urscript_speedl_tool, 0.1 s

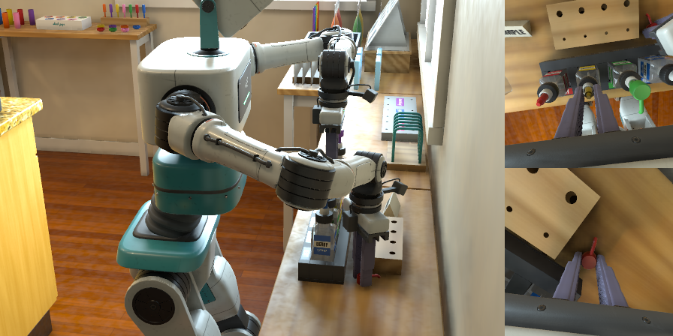R 226 799 1301, 0 100 0, 29 0 -96, 25. L 175 634 1497, 0 100 0, -20 0 -98, 17. Base. Camera 815, -1 38 92, 100 2 0

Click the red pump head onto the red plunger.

speedl(in_tool([0.017, -0.011, -0.081, 0.00, 0.00, 0.52]), a=5) # right
rq_move(223) # right
speedl(in_tool([0.000, 0.000, 0.000, 0.00, 0.00, 0.00]), a=5) # left
rq_move(203) # left
set_base([0.000, 0.000, 0.00])
